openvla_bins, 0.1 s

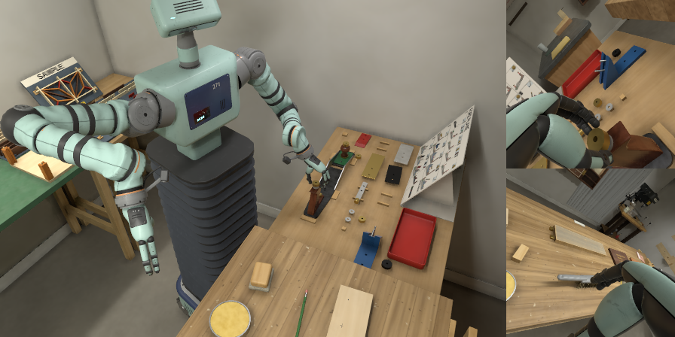R -221 182 837, 5 77 63, 28 60 -75, 81, tips 13 -10 103, 18 89 104, 3 90 105. L 232 53 1404, 3 78 63, -92 -23 33, 30, tips 13 -18 104, 20 -61 105, 6 -61 105. Base. Camera 1081, -5 -77 -63

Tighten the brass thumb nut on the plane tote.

128 128 128 128 128 128 255 128 128 128 128 128 128 128 128 128 128 128 128 125 97 101 70 128 126 128 128 130 128 128 130 128 128 128 128
